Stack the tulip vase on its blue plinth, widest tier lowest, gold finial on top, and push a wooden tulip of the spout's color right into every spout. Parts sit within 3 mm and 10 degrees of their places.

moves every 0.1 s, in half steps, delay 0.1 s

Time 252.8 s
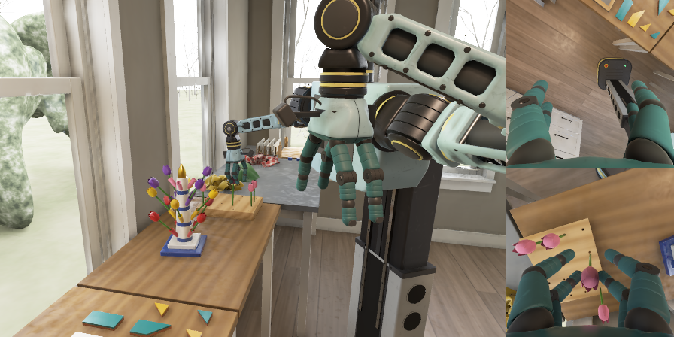C515 R486605598510599493453499412041t519472631i519528631m481519632r481482632e552535578 L530539359500600500470500596112t519566631i519434631m481434631r481566631e592518331

R444402431462496500500e451494507
R432408424457496501500e435494506
R424410421454496502500e426486505
R420410424454496502500e418478503
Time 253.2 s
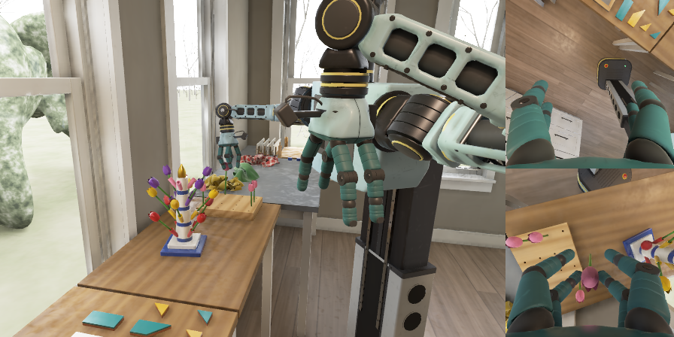C515 R478588587510596475454482413040t519472631i519528631m481519632r481482632e546534579 L530539359500600500470500596112t519566631i519434631m481434631r481566631e592518331

R417412429454496502500e411472498
R417412433456496503500
R417412436457498504500
R423420442462498504500
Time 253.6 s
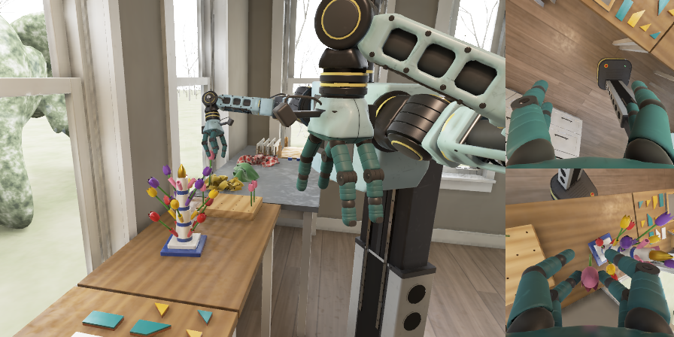C515 R464573574510586450457459420040t519472631i519528631m481519632r481482632e531529579 L529539359500600500470500596112t519566631i519434631m481434631r481566631e592518331

R432432447469498504500
R446454454479500503500
R462472459489500502500
R480492471
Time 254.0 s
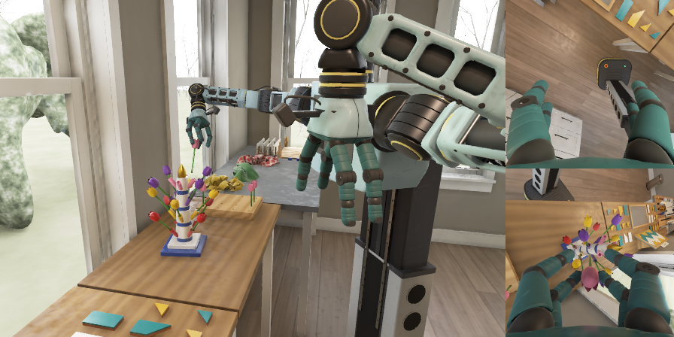C515 R451560564510575435458444429040t519472631i519528631m481519632r481482632e518523576 L529539359500600500470500596112t519566631i519434631m481434631r481566631e592518331

R492500483
hold
hold
R503500499499500502500
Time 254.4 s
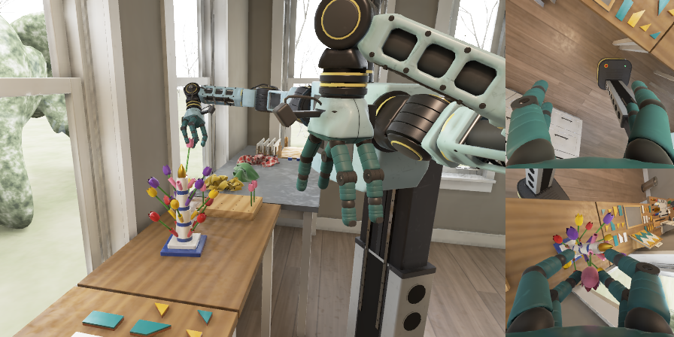C515 R448560561509574433458442430040t519472631i519528631m481519632r481482632e516521575 L529539359500600500470500596112t519566631i519434631m481434631r481566631e592518331

hold
hold
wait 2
R504498498
R504500493500502500500
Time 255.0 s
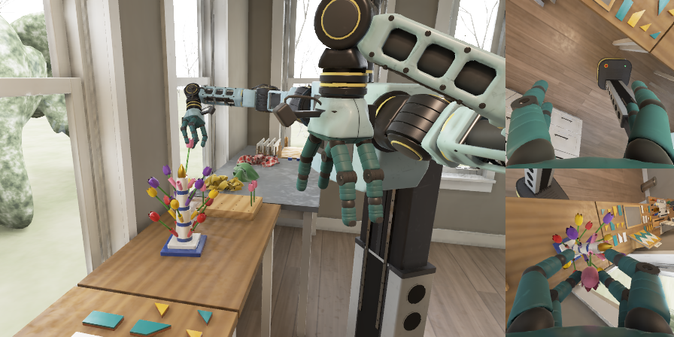C515 R448560561509574433459442430040t519472631i519528631m481519632r481482632e516522575 L529539359500600500470500596112t519566631i519434631m481434631r481566631e592518331

R503508488
R503516483
R501524479
R501528477
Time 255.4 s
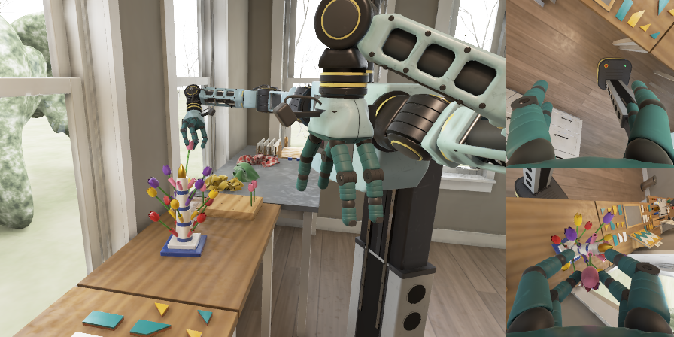C515 R448562559509574433458442430040t519472631i519528631m481519632r481482632e517522575 L529539359500600500470500596112t519566631i519434631m481434631r481566631e592518331

R501526477
R501524479
R502518485
R502512489
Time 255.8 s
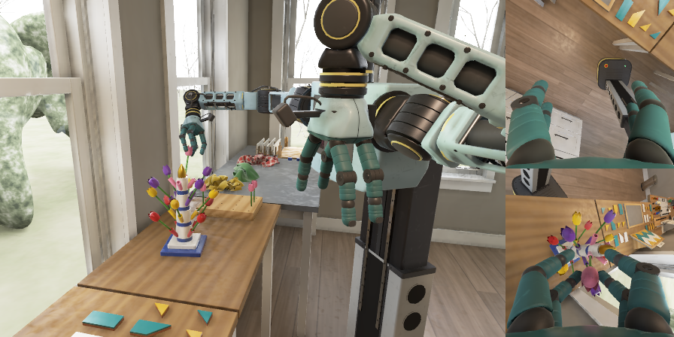C515 R448566555509574433458442430040t519472631i519528631m481519632r481482632e518523576 L529539359500600500470500596112t519566631i519434631m481434631r481566631e592518331

hold
R502502497
hold
hold
hold
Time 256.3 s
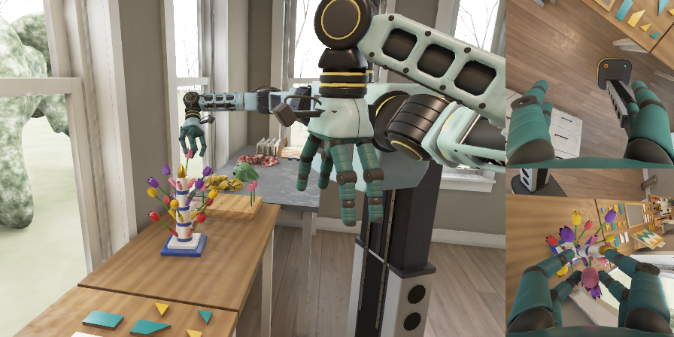C515 R448568554508574433458442430040t519472631i519528631m481519632r481482632e518523576 L529539359500600500470500596112t519566631i519434631m481434631r481566631e592518331

Rm500513500r500487500
Rm500512500r500488500
Rm500512500r500488500
Rr500492499
Rm500501499r500499499
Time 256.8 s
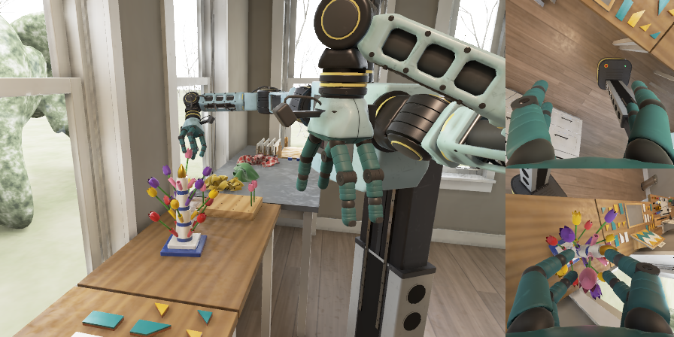C515 R448568554508574433458442430040t519472631i519528631m481529632r481472632e518523576 L529539359500600500470500596112t519566631i519434631m481434631r481566631e592518331

Rm500498500
Rm500498500r500503500
Rr500502500
Rm500499500
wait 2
R504486509
R504472519
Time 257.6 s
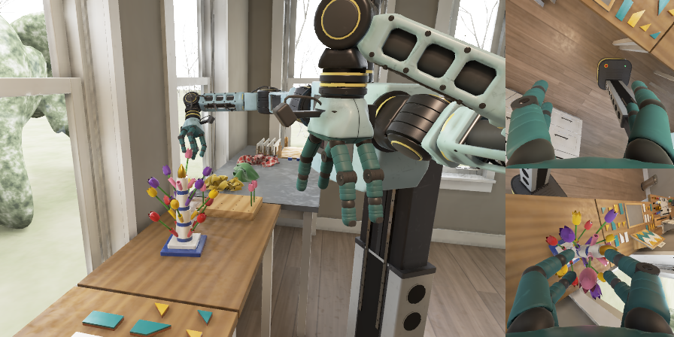C515 R448568554509574433458442430040t519472631i519528631m481529631r481471631e518523576 L529539359500600500470500596112t519566631i519434631m481434631r481566631e592518331

R506450539
R511438557501498503500
R527442576505494508500
R544460587508488514500
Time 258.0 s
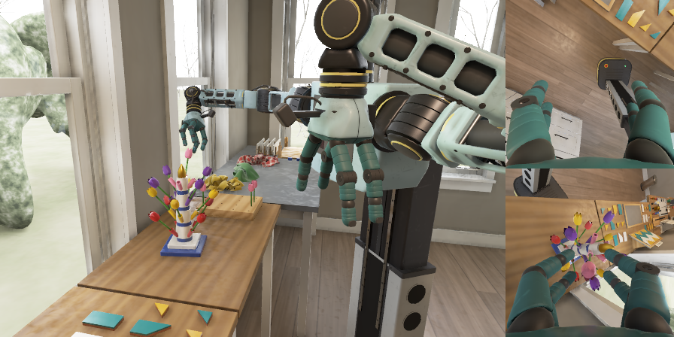C515 R448561560508574433458441430040t519472631i519528631m481529631r481471631e517522575 L529539359500600500470500596112t519566631i519434631m481434631r481566631e592518331

R561488591511480521500
R569510589513474527500e545526512
R573528584516470531500e554534513
R573538579517468532500e559532511
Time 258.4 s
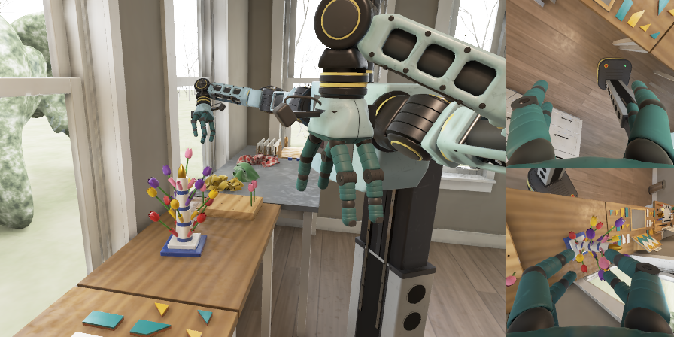C515 R457557575506578437472441424040t519472631i519528631m481529631r481471631e522524577 L529539359500600500470500596112t519566631i519434631m481434631r481566631e592518331

R573544575520466532500e564516512
R573548572521466530500e570504509
R575550569521466530500e576492508
R575552569522466528500e572486505
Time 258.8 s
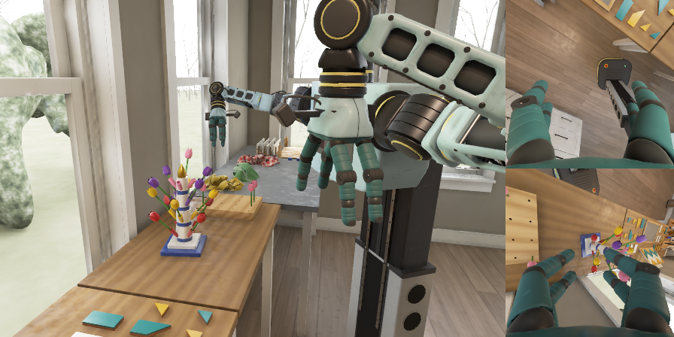C515 R468565589501584446499446416040t519472631i519528631m481529631r481471631e533528579 L529539359500600500470500596112t519566631i519434631m481434631r481566631e592518331

R574552566522464528500
R573554565522464526500
R571558564522464526500
R571560564523464524500
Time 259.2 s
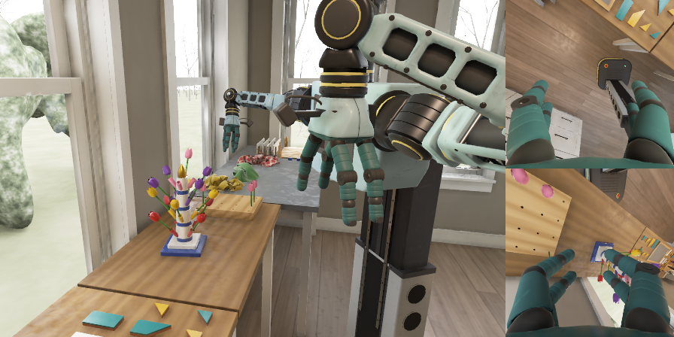C515 R481574601496590457525459412040t519472631i519528631m481529631r481471631e545527580 L530539359500600500470500596112t519566631i519434631m481434631r481566631e592518331

R569562563523464524500
R570562561524464522500
R568564557524464522500e549526486
R568568557525462520500
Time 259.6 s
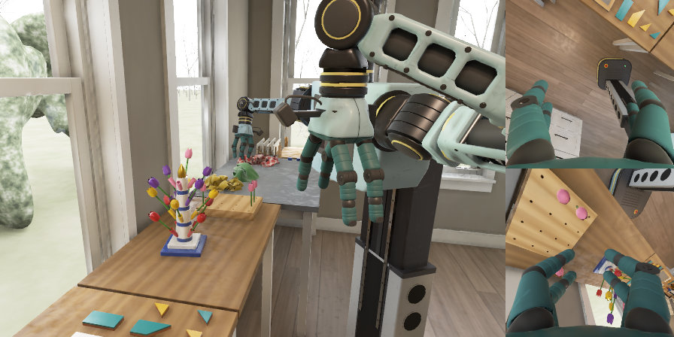C515 R492585612491594467548475416040t519472631i519528631m481529631r481471631e553529578 L530539359500600500470500596112t519566631i519434631m481434631r481566631e592518331

R566578556526464519500
R565586555525466516500
R552594545520474513500
R539600532514482509500
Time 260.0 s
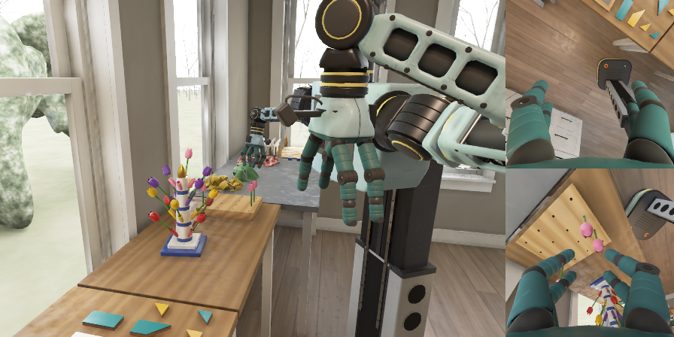C515 R504598622485596478568493427040t519472631i519528631m481528631r481471631e560533576 L530539359500600500470500596112t519566631i519434631m481434631r481566631e592518331

R522596518e483542494
R509584508e478540493
R502562501e480534494
R500542500e485528493
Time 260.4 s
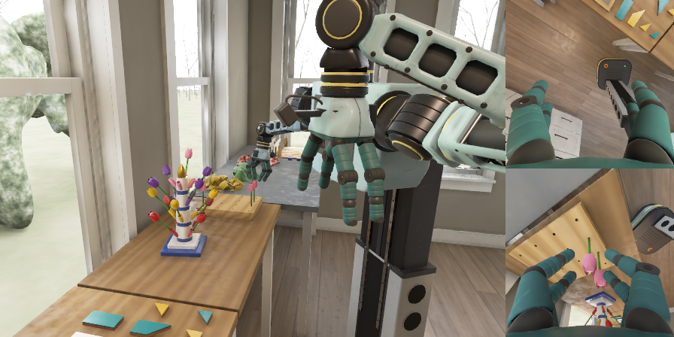C515 R509615627483597481574500432040t519472631i519528631m481529631r481471631e558540575 L530539359500600500470500596112t519566631i519434631m481434631r481566631e592518331

R501522498e493516496
R501510498
hold
hold
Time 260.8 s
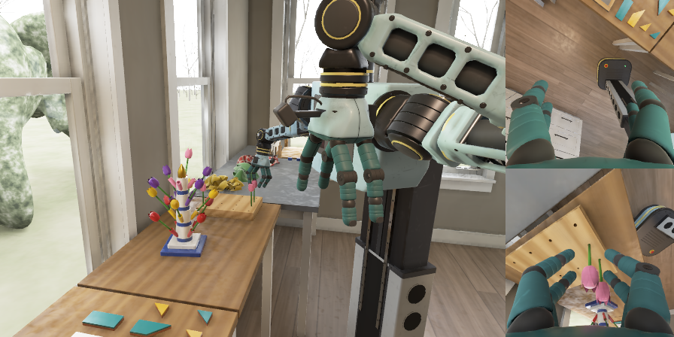C515 R509621627484597482573500432040t519472631i519528631m481529631r481471631e556544575 L530539359500600500470500596112t519566631i519434631m481434631r481566631e592518331

hold
R500500500
Rm500493500r500507500
Rm500488500r500512500
hold
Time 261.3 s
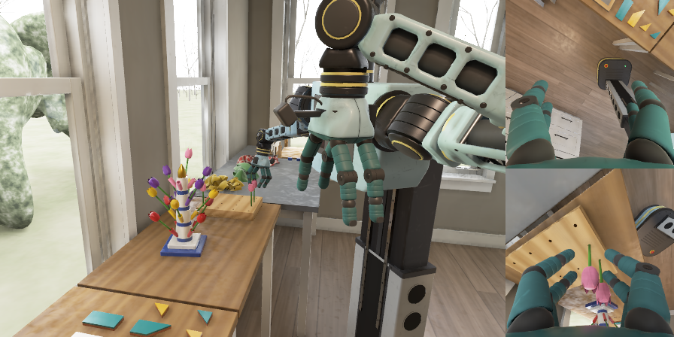C515 R509621627484597482573500432040t519472631i519528631m481525631r481474631e555544575 L530539359500600500470500596112t519566631i519434631m481434631r481566631e592518331

hold
Rm500496499r500504500
Rm500493498r500507499
Rm500491497r500509498
Rm500489496r500511497
Rm500487496r500513496
R501498498m500485495r500514495
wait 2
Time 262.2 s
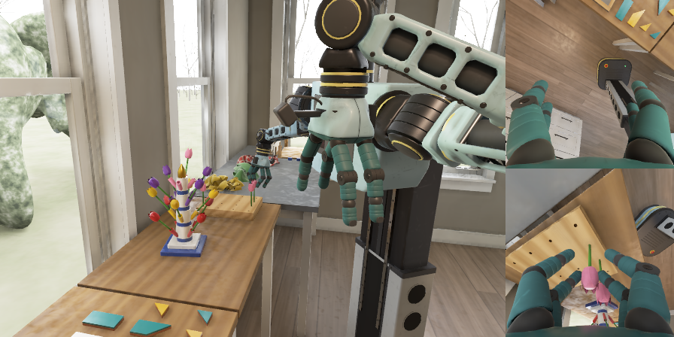C515 R509621627483597482573500432040t519472631i519528631m481519631r481481632e555544575 L530539359500600500470500596112t519566631i519434631m481434631r481566631e592518331

R501484498
R501464498
R501432498
R499402497
R487382494e527458503
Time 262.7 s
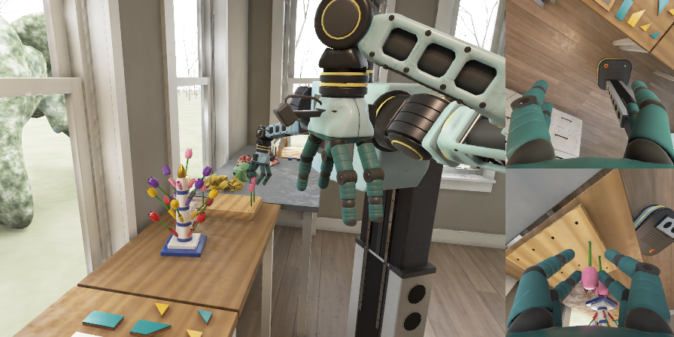C515 R509616627483597482573500432040t519472631i519528631m481519631r481482632e558541575 L530539359500600500470500596112t519566631i519434631m481434631r481566631e592518331

R470374488503500499500
R444382476504498500500
R422394467507498500500
R405408456510496499500e475472513
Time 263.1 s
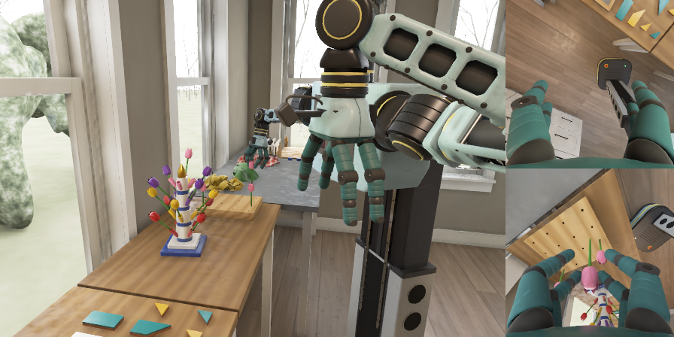C515 R504595625483597484573501432040t519472631i519528631m481519631r481482632e562533576 L530539359500600500470500596112t519566631i519434631m481434631r481566631e592518331

R396418448513496499500e469478511
R394426440515496498500e461478513
R392432434515496498500e458478511
R392438427514496500500e448482512
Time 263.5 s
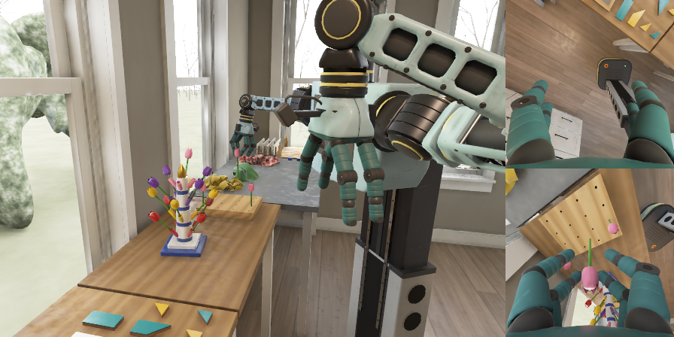C515 R487581618485598491575506434040t519472631i519528631m481519631r481482632e557529578 L530539359500600500470500596112t519566631i519434631m481434631r481566631e592518331

R395442422514496500500
R398446414514496500500
R403450410515496498500
R407452404515496498500
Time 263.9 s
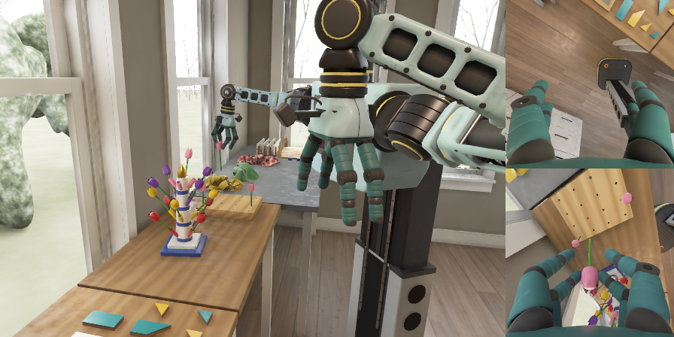C515 R469571605486599500576511436040t519472631i519528631m481519631r481482632e548525579 L530539359500600500470500596112t519566631i519434631m481434631r481566631e592518331

R412454400515496498500
R415454394515496498500
R421456389515496498500
R429458384515496498500
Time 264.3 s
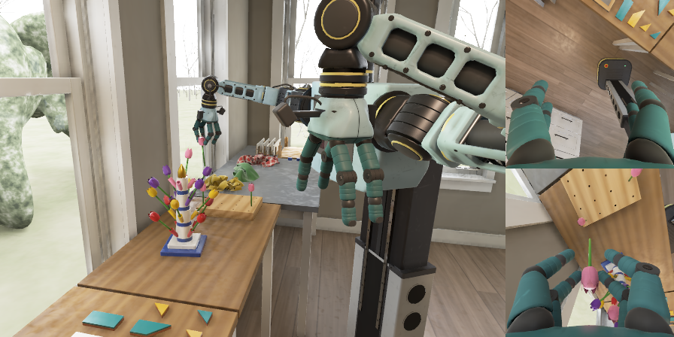C515 R453563588488599510578516439040t519472631i519528631m481519631r481482632e535522580 L529539359500600500470500596112t519566631i519434631m481434631r481566631e592518331

R437460379515496498500
R443462377515496498500
R450464374515494498500
R459466370515494498500
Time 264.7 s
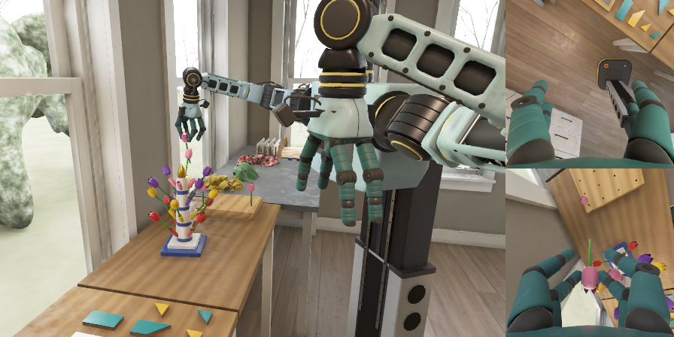C515 R441556568489598519580520443040t519472631i519528631m481519631r481482632e519520576 L529539359500600500470500596112t519566631i519434631m481434631r481566631e592518331

R467468365515496498500e411482451 Le500500500
R475470364515496498500
R483472362515496498500
R492476360515496498500
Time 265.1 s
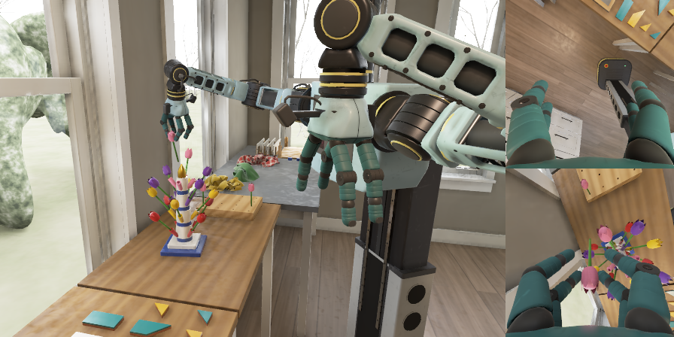C515 R434550545490595528581524447040t519472631i519528631m481519631r481482632e503517568 L529539359500600500470500596112t519566631i519434631m481434631r481566631e592518331

R500482358514496497500e423474423
R511488358514496497500e433460420
R523496363514496497500e444450420
R535508373511496498500e457450426
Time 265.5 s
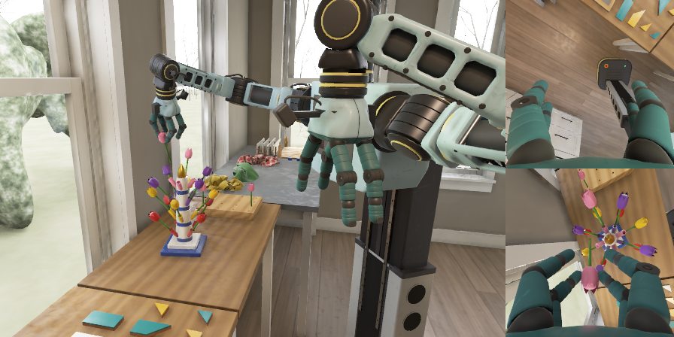C515 R433547521491593537583527452040t519472631i519528631m481519631r481482632e490513555 L529540359500600500470500596112t519566631i519434631m481434631r481566631e592518331

R541524391508498498500e469452433
R540542429504498498500e485462457
R536554466502500497500e497472482
R526552500e506482502
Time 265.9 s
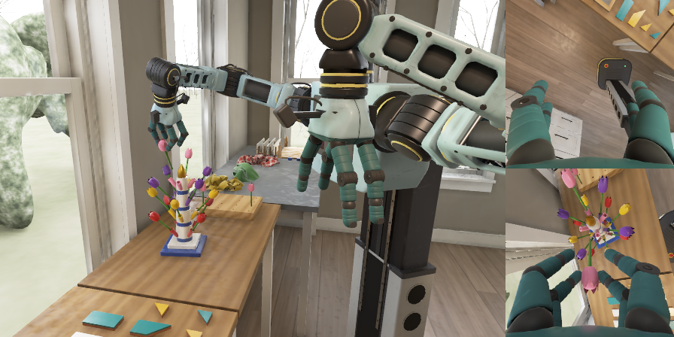C515 R439550501491590543584530455040t519472631i519528631m481519631r481482632e484505543 L530540358500600500470500596112t519566631i519434631m481434631r481566631e592518331

R515544517498500499500e509494513
R509528520
R503516514
R503506507
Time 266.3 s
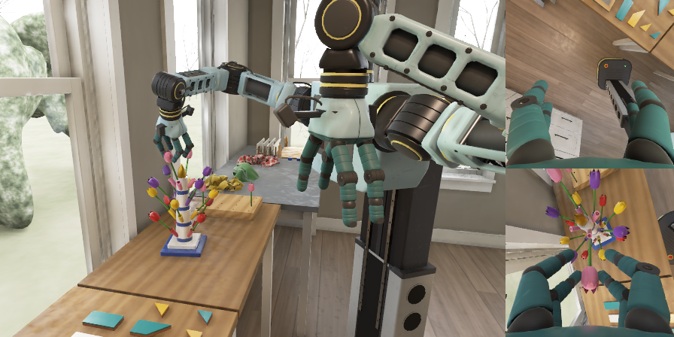C515 R442558502492590543584530455040t519472631i519528631m481519631r481482632e485503544 L530539359500600500470500596112t519566631i519434631m481434631r481566631e592518331

hold
hold
hold
hold
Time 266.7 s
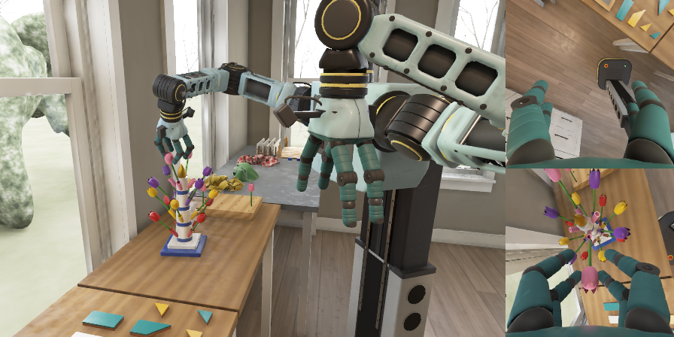C515 R442559503492590543585529455040t519472631i519528631m481519631r481482632e485503545 L530540359500600500470500596112t519566631i519434631m481434631r481566631e592518331

hold
hold
hold
hold
R502500504
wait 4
R502500504502500501500
R504502505503498502500
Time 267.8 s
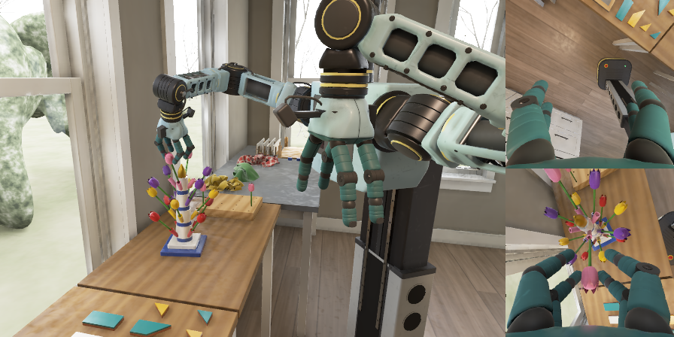C515 R442559503492590543585529455040t519472631i519528631m481519631r481482632e485503545 L530540359500600500470500596112t519566631i519434631m481434631r481566631e592518331

R504508509
R505514515
R504522519
R504528524
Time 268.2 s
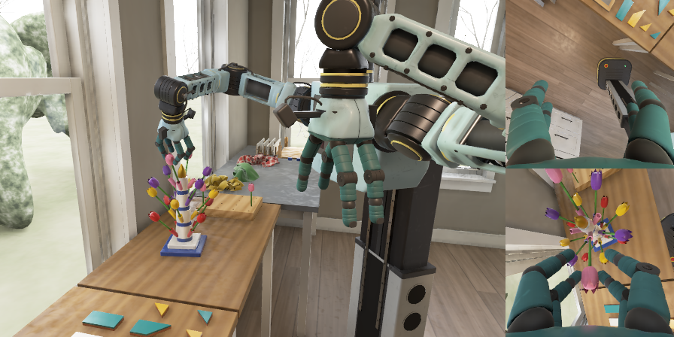C515 R443560504491589544585531456040t519472631i519528631m481519631r481482632e485504546 L530540359500600500470500596112t519566631i519434631m481434631r481566631e592518331

R503528525
R505526522
R504518517
R502512511
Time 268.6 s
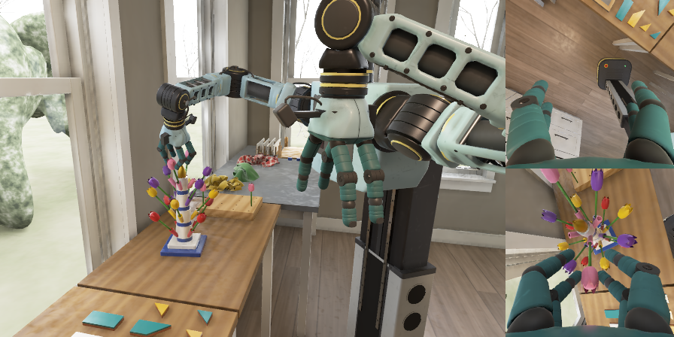C515 R443565508491589544585531456040t519472631i519528631m481519631r481482632e487506549 L529540359500600500470500596112t519566631i519434631m481434631r481566631e592518331

hold
R502502504
hold
hold
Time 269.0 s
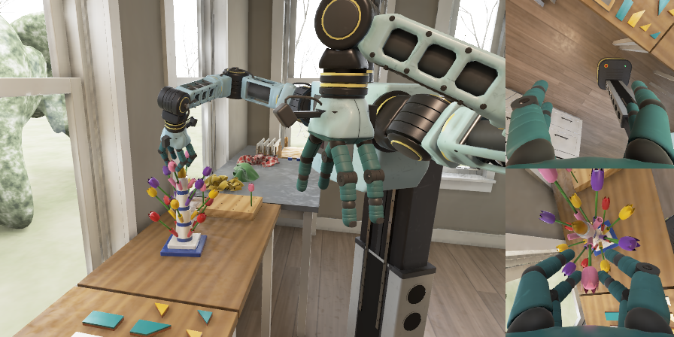C515 R443567509491589544585531456040t519472631i519528631m481519631r481482632e487507550 L529540359500600500470500596112t519566631i519434631m481434631r481566631e592518331

hold
Rm500513500r500487500
Rm500512500r500488500
Rm500512499r500488499
R502500501
Rm500501500r500499500
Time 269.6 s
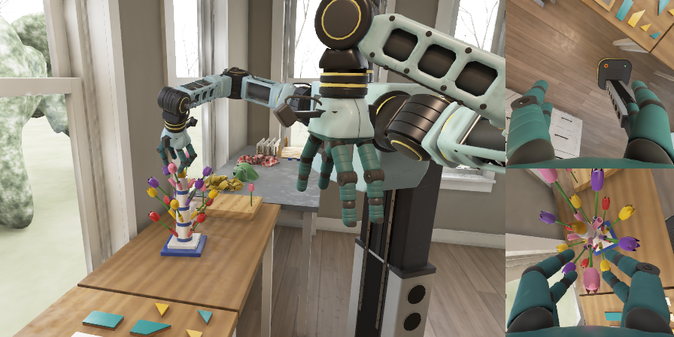C515 R443567509491589544585531456040t519472631i519528631m481529631r481471632e487507550 L530540359500600500470500596112t519566631i519434631m481434631r481566631e592518331

Rm500498500r500502500
hold
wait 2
R503488492
R502476482
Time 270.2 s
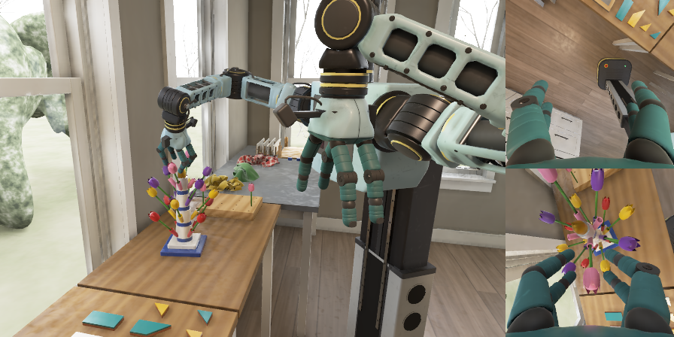C515 R443567509491589544585531456040t519472631i519528631m481529631r481471631e487507550 L530540359500600500470500596112t519566631i519434631m481434631r481566631e592518331

R500460469
R500456467
R506466483
R515482507
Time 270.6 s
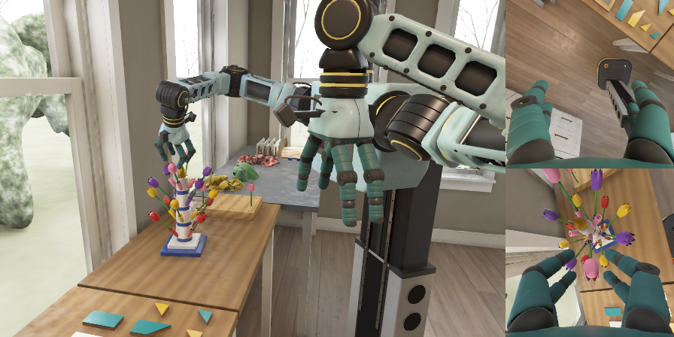C515 R443562505491589544585531456040t519472631i519528631m481529631r481471631e486505547 L529540359500600500470500596112t519566631i519434631m481434631r481566631e592518331

R531502545497500501500
R544514580493500500500
R558524607486498500500
R565528619480498502500
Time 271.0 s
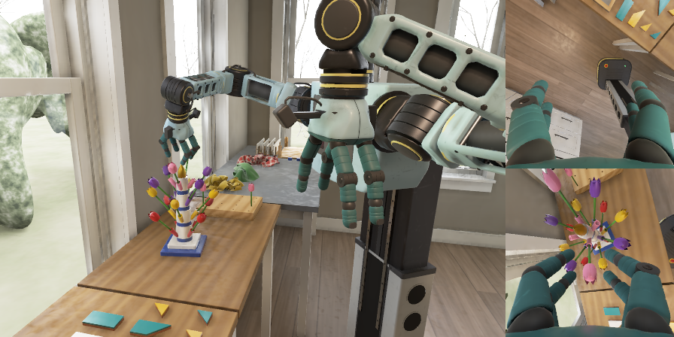C515 R446561510490590543585530456040t519472631i519528631m481529631r481471631e490506553 L529540358500600500470500596112t519566631i519434631m481434631r481566631e592518331

R569532624476498501500
R571534623475498503500
R570534622473496502500
R570534622473496502500e677610546
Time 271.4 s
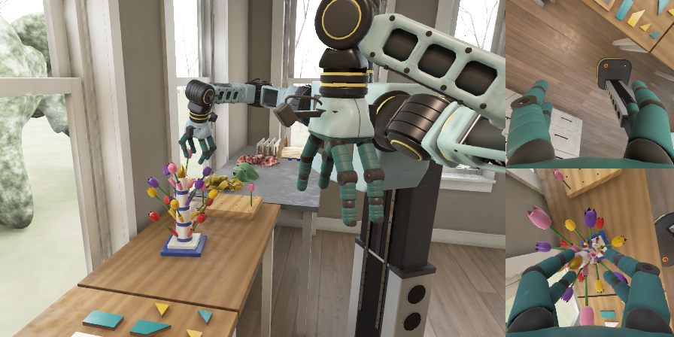C515 R457566530488595530585525454040t519472631i519528631m481529631r481471631e512518573 L530539359500600500470500596112t519566631i519434631m481434631r481566631e592518331

R570536622473496502500e677600519
R570538622473496502500e669580498
R571540623475498503500
R570540625475498503500
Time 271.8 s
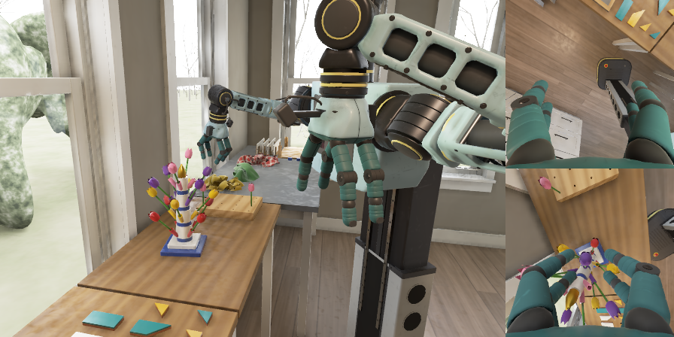C515 R469572550486598513586518452040t519472631i519528631m481529631r481471631e542536578 L530539359500600500470500596112t519566631i519434631m481434631r481566631e592518331

R569542624473498505500e617522468
R569542624473496505500e596510468
R569544624473496505500e572506472
R568546621473496505500e548512476
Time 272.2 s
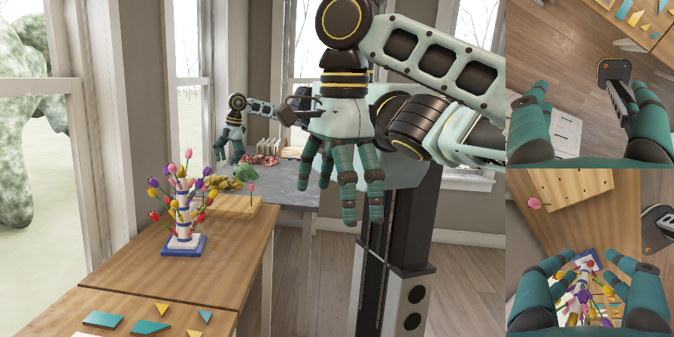C515 R480579571484599496587512451040t519472631i519528631m481529631r481471631e563541573 L530539359500600500470500596112t519566631i519434631m481434631r481566631e592518331

R566550620473498505500e524514484
R564554616473498505500e504514493
R563560613473498505500e490510501
R561568609473496505500e470508510
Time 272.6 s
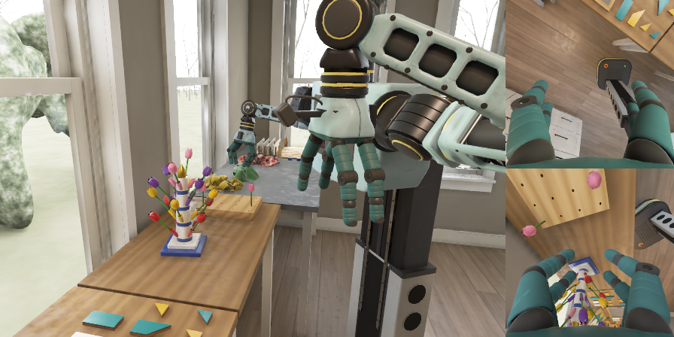C515 R491587591481596478587506452040t519472631i519528631m481529631r481471631e569543570 L530539359500600500470500596112t519566631i519434631m481434631r481566631e592518331

R557578605477496502500e453508515
R550590593482498503500
R537598568490500501500
R524604544497500501500
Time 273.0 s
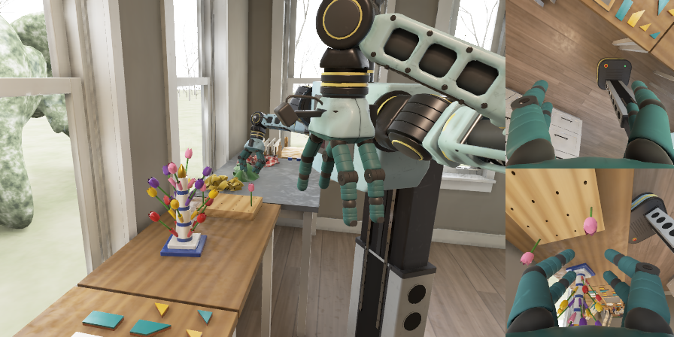C515 R501600609480591463588501453040t519472631i519528631m481529631r481471631e562545572 L530539359500600500470500596112t519566631i519434631m481434631r481566631e592518331

R512594522
R505580508503500499500
R501556503e473526495
R500538500e481524493
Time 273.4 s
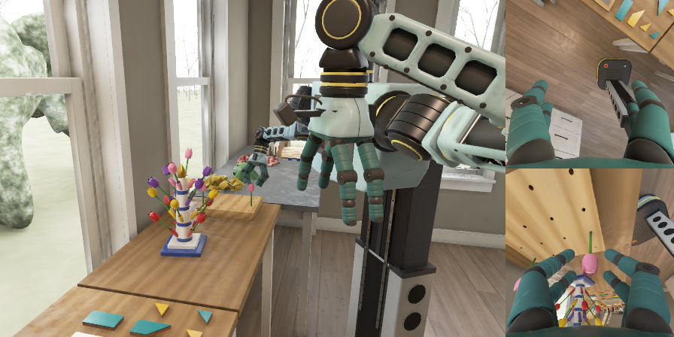C515 R504617615479589460588500453040t519472631i519528631m481529631r481471631e553548573 L530539359500600500470500596112t519566631i519434631m481434631r481566631e592518331

R500520500
hold
hold
hold
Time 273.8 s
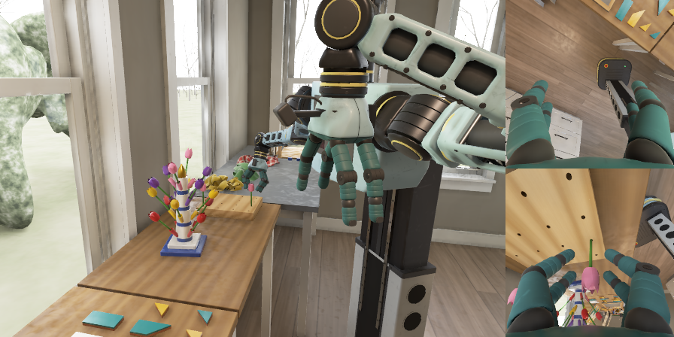C515 R504622615479590461588500453040t519472631i519528631m481529631r481471631e551551572 L530539359500600500470500596112t519566631i519434631m481434631r481566631e592518331

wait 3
R499500497
hold
R499498497
hold
